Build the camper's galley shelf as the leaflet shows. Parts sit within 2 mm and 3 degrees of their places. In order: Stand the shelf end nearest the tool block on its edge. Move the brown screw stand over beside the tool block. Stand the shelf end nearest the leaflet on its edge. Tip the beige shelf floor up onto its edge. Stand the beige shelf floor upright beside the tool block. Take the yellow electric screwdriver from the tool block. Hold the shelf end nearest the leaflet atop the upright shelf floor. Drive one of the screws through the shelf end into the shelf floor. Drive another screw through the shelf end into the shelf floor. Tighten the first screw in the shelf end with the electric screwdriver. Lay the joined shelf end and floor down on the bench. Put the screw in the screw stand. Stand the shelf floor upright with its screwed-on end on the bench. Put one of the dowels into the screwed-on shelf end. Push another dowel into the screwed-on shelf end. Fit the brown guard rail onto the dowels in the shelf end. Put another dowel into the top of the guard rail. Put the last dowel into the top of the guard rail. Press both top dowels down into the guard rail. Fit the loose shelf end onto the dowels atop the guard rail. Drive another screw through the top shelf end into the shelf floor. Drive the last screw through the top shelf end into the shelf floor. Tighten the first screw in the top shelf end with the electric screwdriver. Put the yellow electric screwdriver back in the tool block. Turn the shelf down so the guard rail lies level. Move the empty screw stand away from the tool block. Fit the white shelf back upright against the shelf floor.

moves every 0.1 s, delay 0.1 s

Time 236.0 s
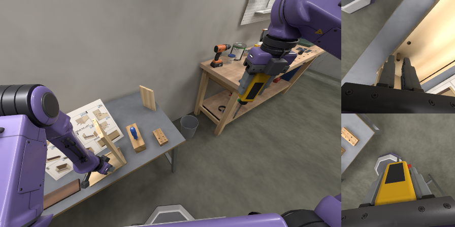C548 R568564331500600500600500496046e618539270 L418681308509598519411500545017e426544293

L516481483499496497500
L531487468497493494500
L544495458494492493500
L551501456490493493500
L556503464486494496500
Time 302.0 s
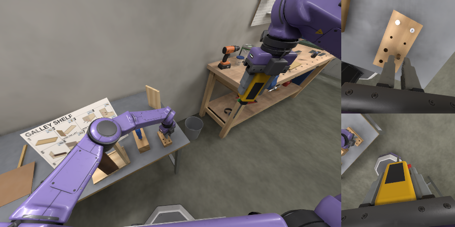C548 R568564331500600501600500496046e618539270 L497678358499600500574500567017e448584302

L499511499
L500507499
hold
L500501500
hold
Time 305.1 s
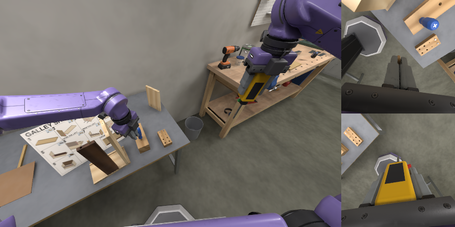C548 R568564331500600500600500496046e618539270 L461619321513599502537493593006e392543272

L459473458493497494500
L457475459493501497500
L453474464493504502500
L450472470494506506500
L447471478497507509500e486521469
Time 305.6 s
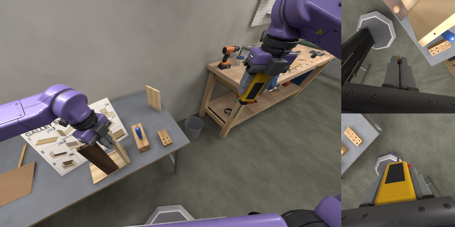C548 R568564331500600501600500496046e618539270 L443607304518598494535499594006e375551249

L445475486500507510500e488527475
L442487500505504512500e490529480
L444500512508502513500e492527485
L459505514507501510500e496517492
Le498509497
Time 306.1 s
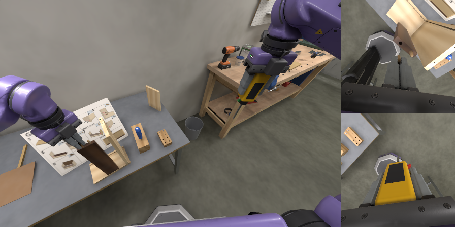C548 R568564331500600501600500496046e618539270 L420601302503600499541500591006e370563237

hold
hold
hold
L500506500
L500511500500499500500
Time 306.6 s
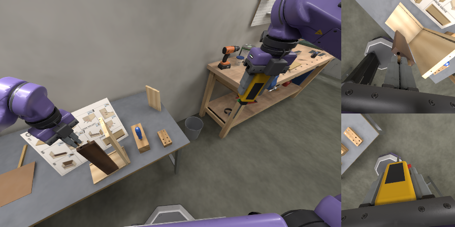C548 R568564331500600501600500496046e618539270 L416601303499600500542500591006e369565236

L500513500
L500510500
L500507500
L500506499
hold
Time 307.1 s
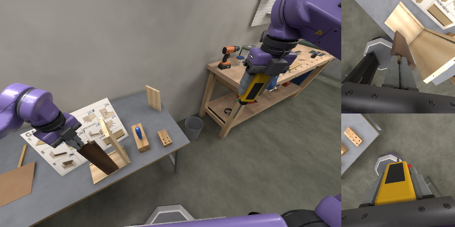C548 R568564331500600501600500496046e618539270 L417606303499600500541500591006e369566236

L500503500
hold
hold
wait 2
L499505500
L499508500
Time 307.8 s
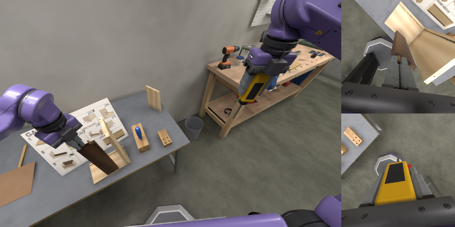C548 R568564331500600501600500496046e618539271 L417606304499600500541500591006e369566236

L500511500
L499513500
L499514500
L499515501
L500514501499500499500
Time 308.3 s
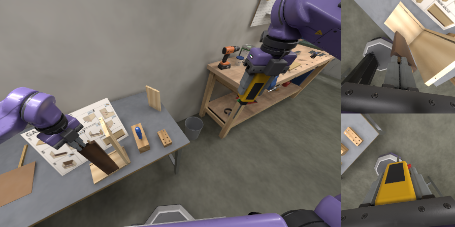C548 R568564331500600501600500496046e618539271 L416608304499600501541500591006e369567236

hold
L499510500
hold
hold
hold
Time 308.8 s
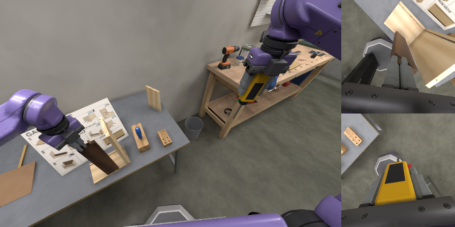C548 R568564331500600501600500496046e618539271 L416610304499600501541500591006e368568236

hold
L499504501
L500501500499500499511
L500499500
L500499500
hold
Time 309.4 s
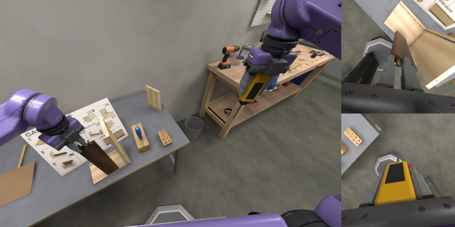C548 R568564331500600501600500496046e618539270 L417610303500600500541500591017e369568235

hold
hold
hold
hold
L499493500
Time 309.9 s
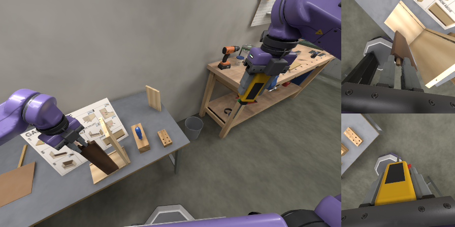C548 R568564331500600501600500496046e618539270 L417610303500600500541500591017e369568236

L500485500
L500479500
L500479499500500500483
L498486498
L496494497
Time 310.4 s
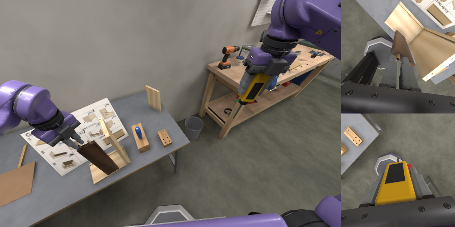C548 R568564331500600501600500496046e618539270 L417603304500600500541500591000e369566236

L496500498
hold
hold
L500501500
L500504500
L500508499
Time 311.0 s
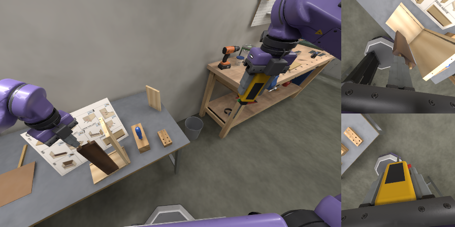C548 R568564331500600501600500496046e618539270 L416602303500600500541500591000e369566235

L500511499
L500512499
L500512499
L500513499
L499517500
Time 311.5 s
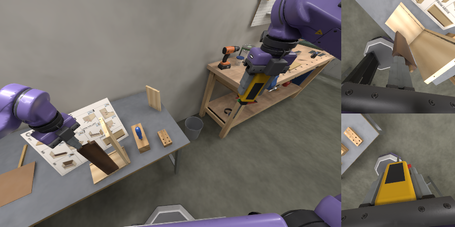C548 R568564331500600501600500496046e618539271 L416606303500600501541500591000e369567235

L499520501
L498519501
hold
hold
L499515500
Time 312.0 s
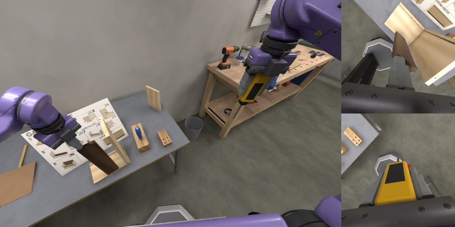C548 R568565331500600501600500496046e618539271 L415607304499600502541499591000e368568236

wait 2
L498506501
L499497501
L502489504
L508484507
L516485510
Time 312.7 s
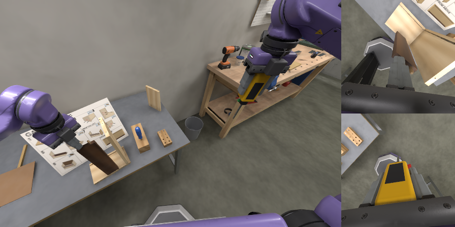C548 R568564331500600501600500496046e619539270 L416606303500600500541500591000e369567235

L522492513
L518501511
L509508506
L502512502
L499513500
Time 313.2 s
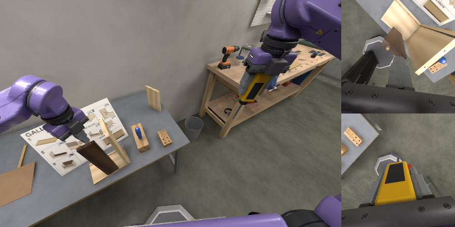C548 R568564331500600501600500496046e618539270 L422604308500600500541501591000e371559242

L499513499
L500514499
L499519499
L498522500
hold
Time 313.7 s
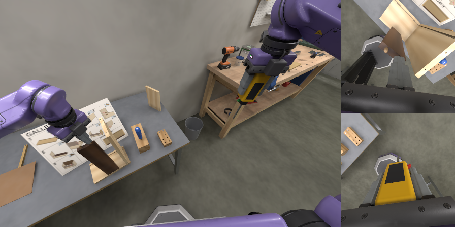C548 R568564331500600501600500496046e618539271 L422606309500600501541499591000e370560243

L498518500
hold
hold
hold
hold
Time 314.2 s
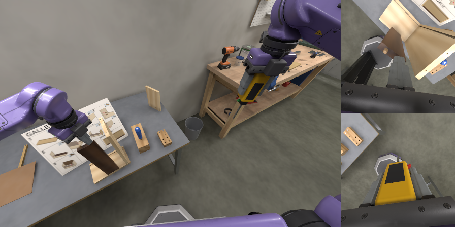C548 R568564331500600501600500496046e618539271 L422607309500600502541499591000e370561243

L498517500
L498518500
L497519499
L497519499
L497519499
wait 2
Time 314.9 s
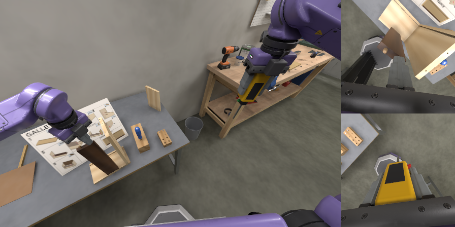C548 R568564331500600501600500496046e617539271 L422608309499600502541498591000e370561242

L497512500
L497505500
L497498500
L497493499
L498492498
L499494497
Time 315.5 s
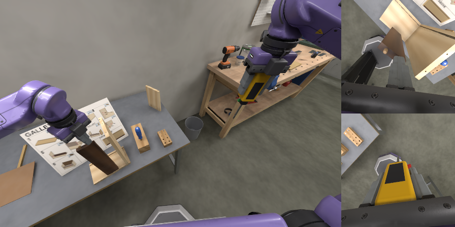C548 R568564331500600500600500496046e619539270 L422606308500600500541500591000e371560241

L495498494
L488500491
L482501488
L480501487
L486501490
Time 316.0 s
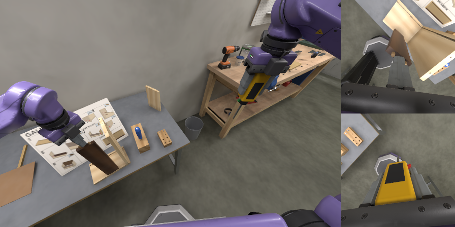C548 R568564331500600500600500496046e618539270 L418606305500600500541500591000e370563238

hold
L499504498
L501508500
L500511500
L499512500
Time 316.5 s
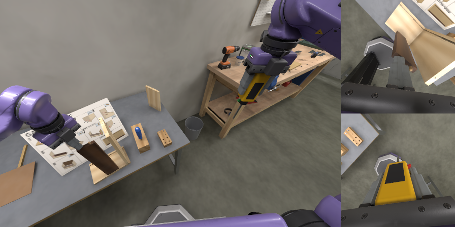C548 R568564331500600501600500496046e618539270 L416607303500600500541500591000e369568235

L499513499
L499515500
L498516501
L498518501
hold
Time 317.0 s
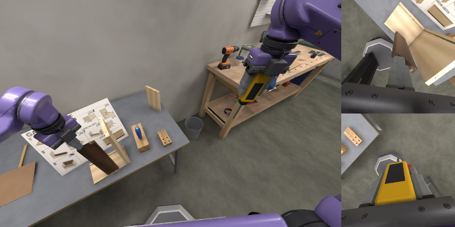C548 R568564331500600501600500496046e618539271 L415607304499600502541499591000e368568236

hold
hold
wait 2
L498518500
hold
hold
